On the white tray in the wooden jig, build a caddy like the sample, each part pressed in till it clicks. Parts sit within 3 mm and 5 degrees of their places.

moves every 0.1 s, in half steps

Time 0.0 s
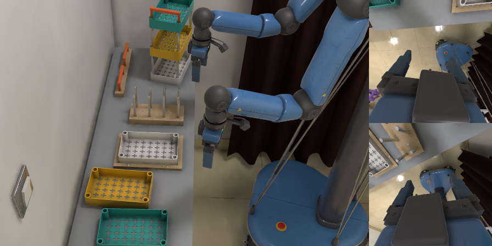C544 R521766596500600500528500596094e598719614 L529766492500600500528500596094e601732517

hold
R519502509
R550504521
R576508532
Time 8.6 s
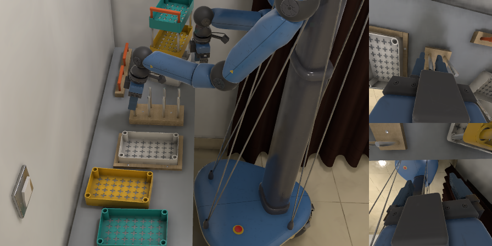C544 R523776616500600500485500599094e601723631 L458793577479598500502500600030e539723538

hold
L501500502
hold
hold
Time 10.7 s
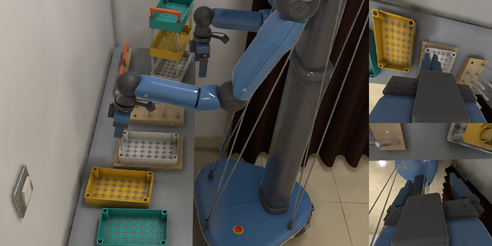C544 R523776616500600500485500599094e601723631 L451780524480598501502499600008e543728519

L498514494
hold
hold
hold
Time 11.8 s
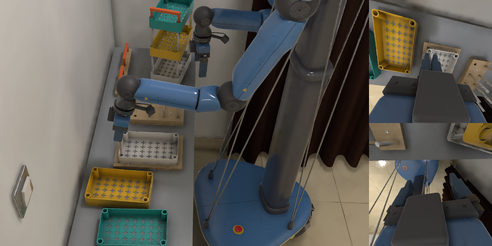C544 R523776616500600500485500599094e601723631 L451782523479598501502500600008e543728519

L496506501
L498508501
L500510500
L500510500
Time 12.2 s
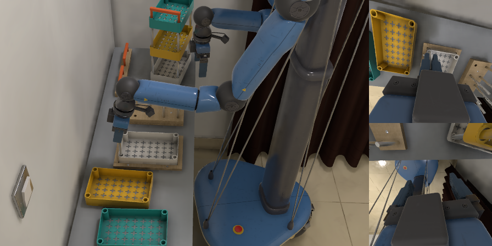C544 R523776616500600500485500599094e601723631 L451784523479598501502500600008e543727519

L500510500
L500510500
L500510500
L500510500
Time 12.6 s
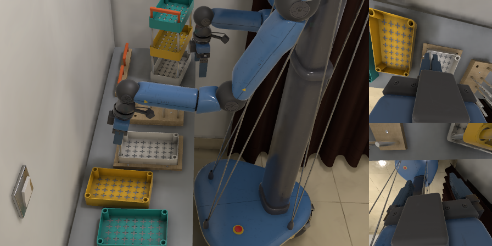C544 R523776616500600500485500599094e601723631 L450787523479598501502500600008e542727519

L500510500
L502510499
L502508499
L504510499
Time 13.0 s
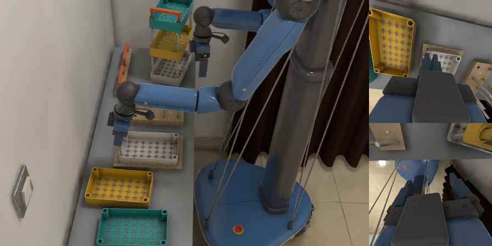C544 R523776616500600500485500599094e601723631 L450788523479598501502500600008e542727519

L504514499
L504518499500500500500
L504522499
L504526499
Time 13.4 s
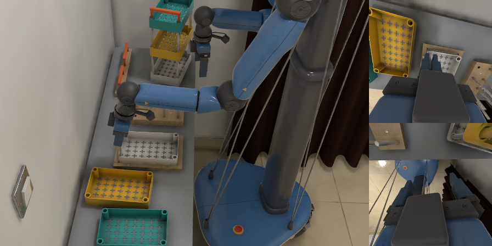C544 R523776617500600500485500599094e601723631 L451788523479598500502500600008e542727519

L506530498
L496502499
L499502498
hold
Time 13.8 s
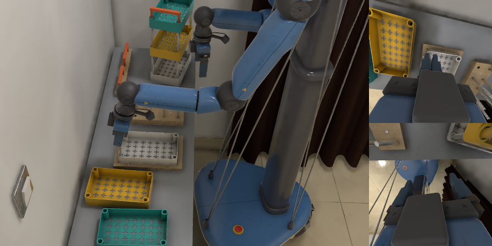C544 R523777616500600500485500599094e601723631 L450788523479598501502500600009e542727519

L502502499
hold
hold
hold
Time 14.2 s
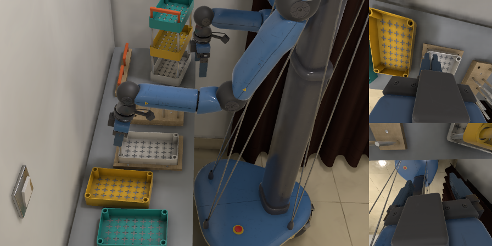C544 R523776616500600500485500599094e601723631 L451788523479598500502500600008e543727519

L500502500500500500513
L502502499
hold
hold
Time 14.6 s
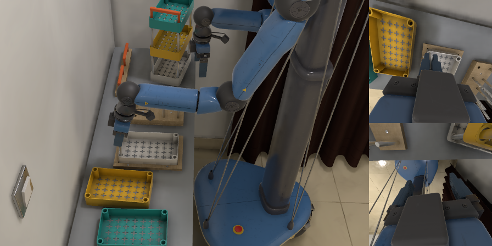C544 R523776616500600500485500599094e601723631 L451788523479598500502500600016e543728519

L500500500
hold
L500498500500500500508
L500486500
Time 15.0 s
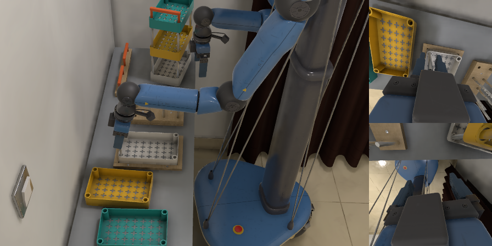C544 R523776616500600500485500599094e601723631 L451789523479598500502500600029e543728519

L500466500
L501438502
L502414501
L512406511
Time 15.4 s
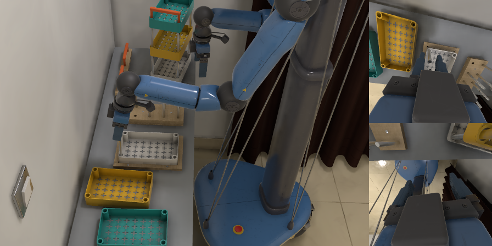C544 R523776616500600500485500599094e601723631 L451776523479598500502500600029e543727519

L524410526
L543432546
L560462563
L573490577
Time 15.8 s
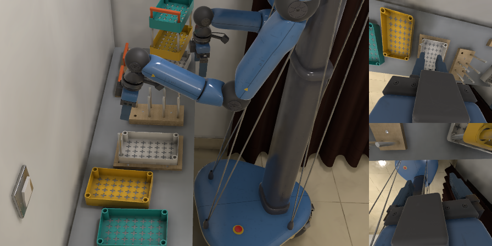C544 R523777616500600500485500599094e601723631 L460761533479598500502500600029e547729521

L576504580
L578512579
L576514580
L576514580
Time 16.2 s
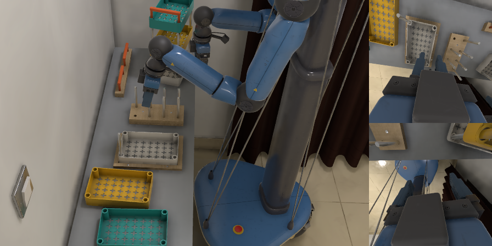C544 R523776616500600500485500599094e601723631 L476763550479598500502500600029e559732523

L575514578
L575518578
L573524577
L564546569
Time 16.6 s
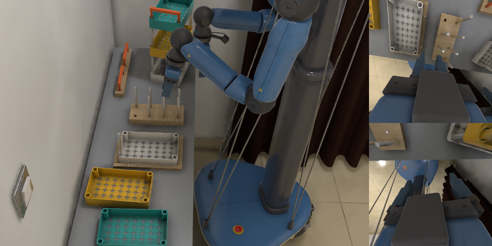C544 R523776616500600500485500599094e601723631 L492767568478598500502501600029e567733523

L552570556
L535584535
L518590518
L506580507
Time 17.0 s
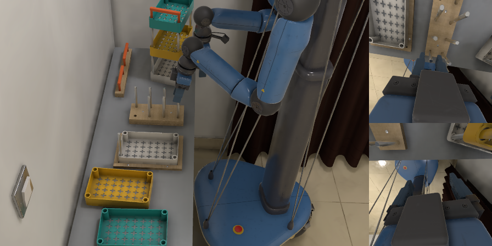C544 R523776616500600500485500599094e601723631 L500784576479598500501501600029e571733522

L502564501
L500540500
hold
L500502500
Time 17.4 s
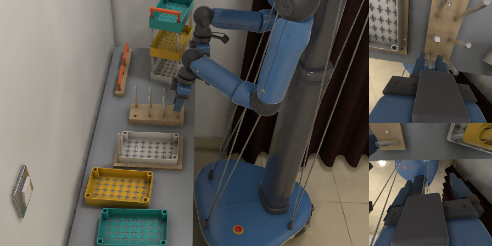C544 R523776616500600500485500599094e601723631 L500793577479598500502500600029e571733521

hold
hold
L499500498500500500470
hold
R500500500 L500498500
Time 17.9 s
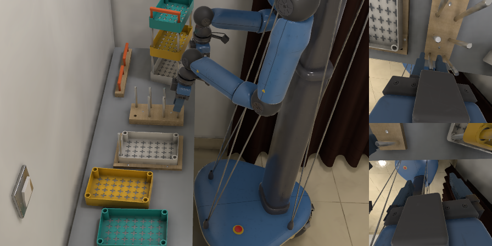C544 R523776616500600500485500599094e601723631 L500793576479598500502500600029e571733521

hold
hold
hold
hold
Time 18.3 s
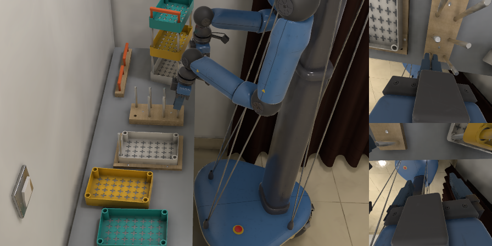C544 R523777616500600500485500599094e601723631 L501793577479598500502500600008e571733521

hold
hold
L500482500
L500458500
L499444488
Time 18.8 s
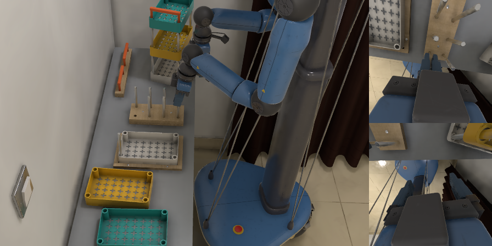C544 R523777616500600500485500599094e601723631 L500787576479598500502500600008e571733521

L498442471
L498458444
L496480416
L495492397
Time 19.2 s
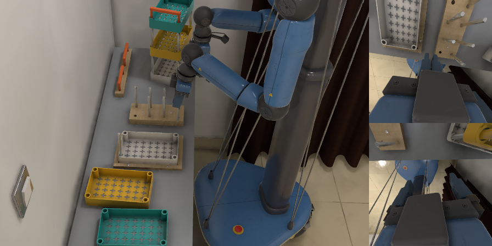C544 R523777616500600500485500599094e601723631 L500780562479598501502500600008e576734517

L496494395
L496496395
L494496395
L494496395
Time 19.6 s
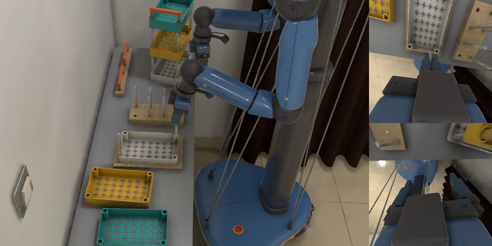C544 R523777616500600500485500599094e601723631 L499778539479598501502499600008e586733513

L495496397
L494504416
L495516441
L499522467
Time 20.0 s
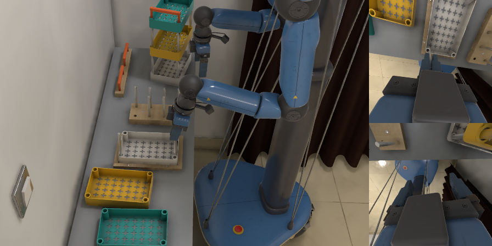C544 R523777616500600500485500599094e601723631 L499780523479598501502500600008e590733515

L499516488
L499510498
hold
hold
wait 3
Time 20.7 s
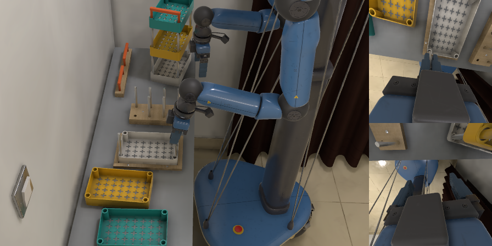C544 R523777616500600500485500599094e601723631 L499782522479598500502500600008e590732516

L498502501
L498506501
L498510501
L500510500
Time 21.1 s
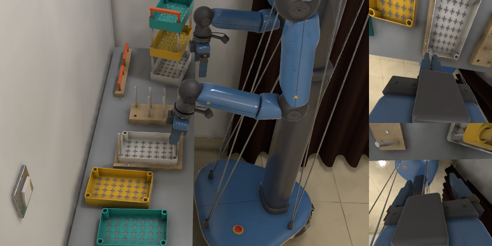C544 R523777616500600500485500599094e601723631 L498784522479598500502500600008e590733516

L500510500
L500510500
L500510500
L500510500
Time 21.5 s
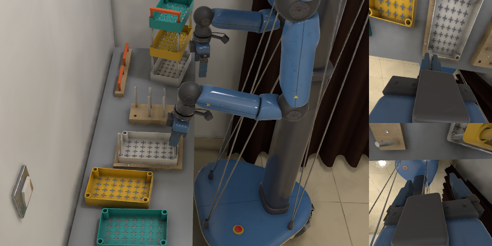C544 R523777616500600500485500599094e601723631 L498786522479598500502500600008e590732516

L500512500
L500510500
L502508499
L502510499
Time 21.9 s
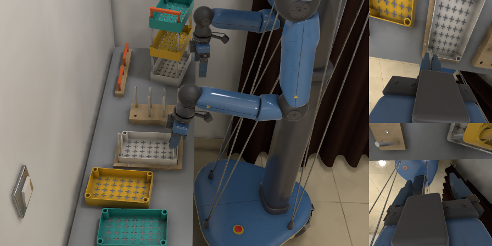C544 R523777616500600500485500599094e601723631 L498788522479598500502500600008e590732516

L504514499
L504516499
L504520499
L504524501
L498500499500500500500
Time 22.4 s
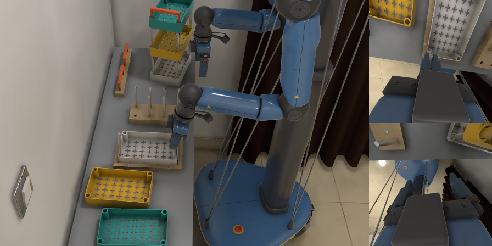C544 R523777617500600500485500599094e601723631 L498788522478598500502500600008e590732516

L499500498
hold
L500500500500500500500
hold
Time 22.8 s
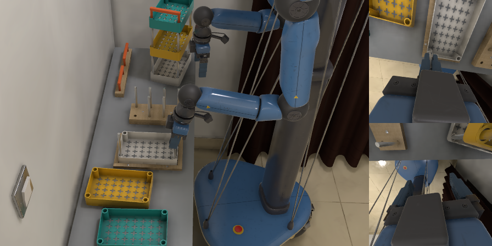C544 R523777616500600500485500599094e601723631 L498788522479598500502500600008e590733516

hold
L500500500500500500513
L501500502499500498500
hold
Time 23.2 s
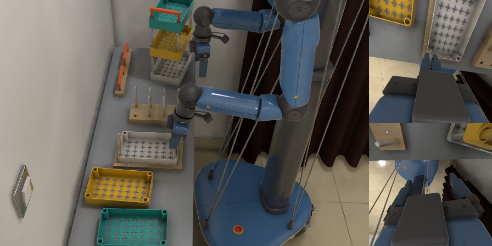C544 R523776616500600500485500599094e601723631 L498788522479598500502500600008e590733516

hold
hold
hold
L500500500500500500508
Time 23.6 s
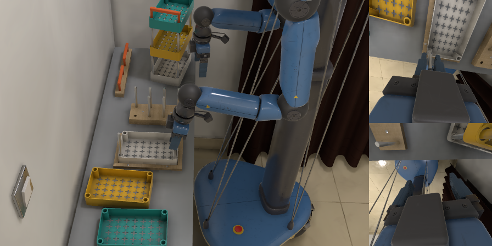C544 R523777616500600500485500599094e601723631 L498788522479598500502500600021e590733516

L500486500
L500466500
L500442500
L500424500
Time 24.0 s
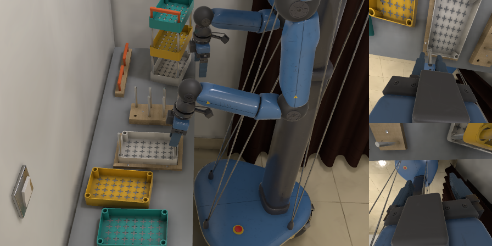C544 R523777616500600500485500599094e601723631 L498781522479598500502500600029e590733516

L495414510
L490414522
L480432544
L471456565
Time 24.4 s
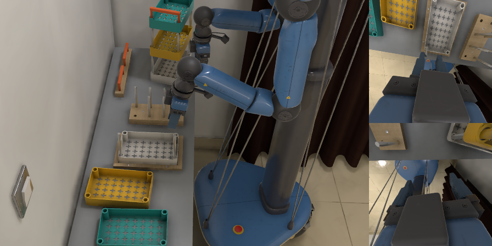C544 R523776616500600500485500599094e601723631 L496763527479598500501500600029e582733516

L463480580
L460500585
L462510589
L460514589
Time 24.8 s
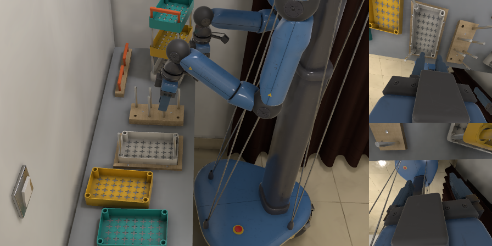C544 R523777616500600500485500599094e601723631 L487762545479598500501501600029e569733519

L460514589
L461514587502502499500
L460522585
L462532582
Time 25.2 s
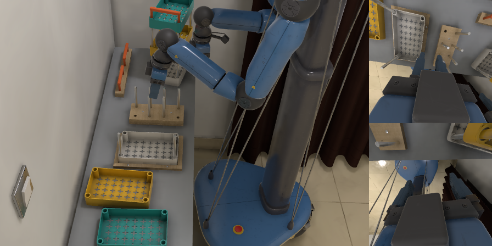C544 R523777616500600500485500599094e601723631 L478766564480598500502501600029e557731527

L468550570
L476570553
L485582534
L494582514
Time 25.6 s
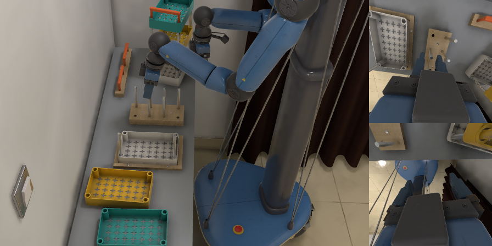C544 R523777616500600500485500599094e601723631 L473780577480598500502501600029e551729533

L499574502
L499562498
L499538498
L501514498
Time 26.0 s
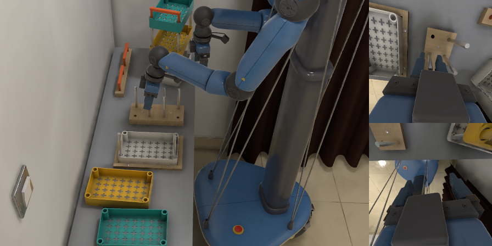C544 R523777616500600500485500599094e601723631 L472792577480598500502500600029e551729533

hold
hold
hold
L500500500500500500470
hold
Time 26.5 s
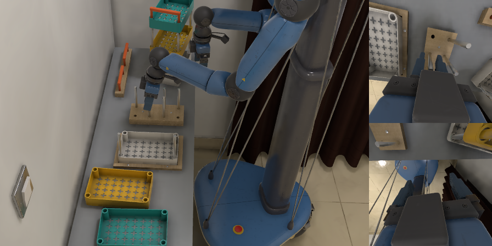C544 R523777616500600500485500599094e601723631 L472793577480598500502500600029e551729533

hold
hold
hold
hold
hold
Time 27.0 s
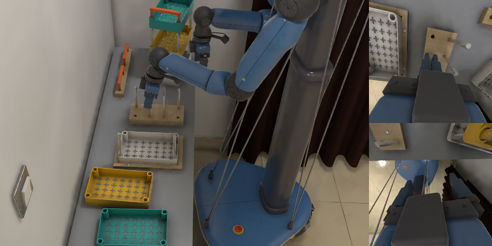C544 R523777616500600500485500599094e601723631 L472793577480598500502500600008e551729533

L500482500
L500456500
L494444493
L487446483
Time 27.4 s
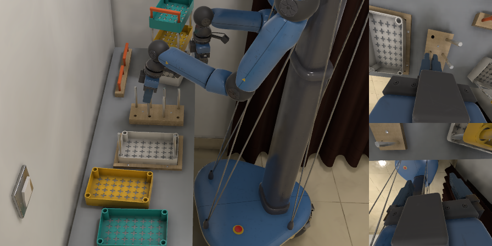C544 R523777616500600500485500599094e601723631 L471784576480598501502500600008e551729533

L473460466
L458476448
L448486436
L445492433
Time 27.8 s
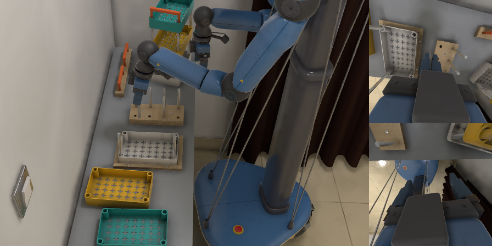C544 R523777616500600500485500599094e601723631 L462779564480598501502500600008e547728531

L447494432
L450494436
L460502449499498502500
L473514466
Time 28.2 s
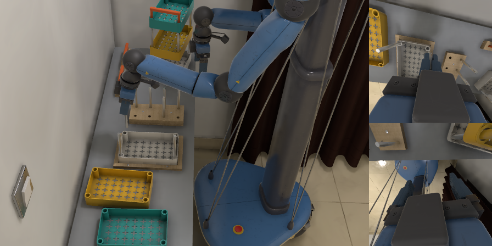C544 R523777616500600500485500599094e601723631 L453779553480598500502500600008e541726528

L487518483
L496516495
L500510500
hold
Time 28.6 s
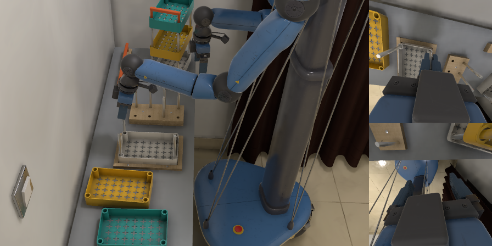C544 R523777616500600500485500599094e601723631 L451782550479598500501500600008e540726527

hold
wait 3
L501504502
L501508502
L501508502
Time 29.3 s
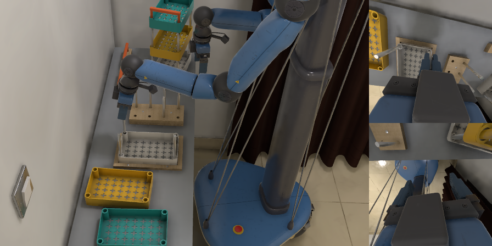C544 R523777616500600500485500599094e601723631 L451783551479598500501500600008e540726528

L500508500
L500510500
L500510500
L500510500
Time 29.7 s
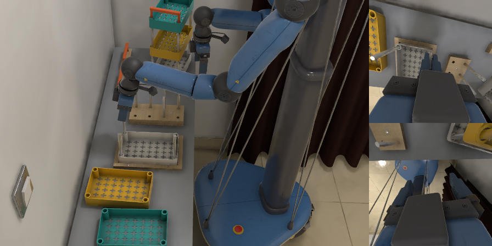C544 R523777616500600500485500599094e601723631 L451786551479598500501500600008e540726528

L500510500
L500510500
L500510500
L502510499
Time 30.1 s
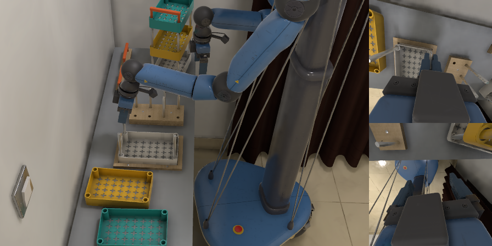C544 R523777616500600500485500599094e601723631 L451788551479598500501500600008e540726528

L502510499
L504512499
L504516499
L504520499
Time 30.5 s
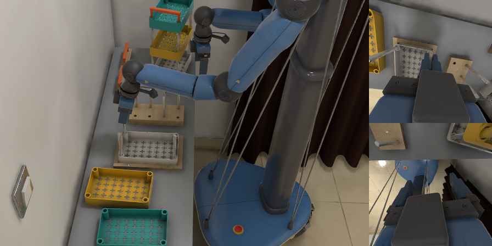C544 R523776616500600500485500599094e601723631 L451788551479598500501500600008e540726528

L504524499
L506528498
L506532498
L498502501
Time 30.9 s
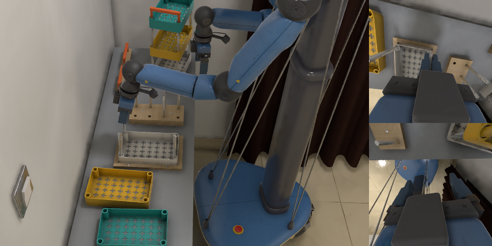C544 R523776616500600500485500599094e601723631 L452788551479598500501500600008e540725528

hold
hold
hold
hold
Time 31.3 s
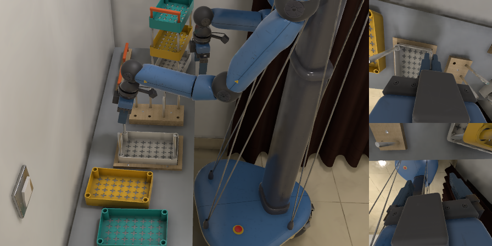C544 R523777616500600500485500599094e601723631 L451788551479598500501500600008e540726528

hold
hold
L500502500500500500513
L502502499
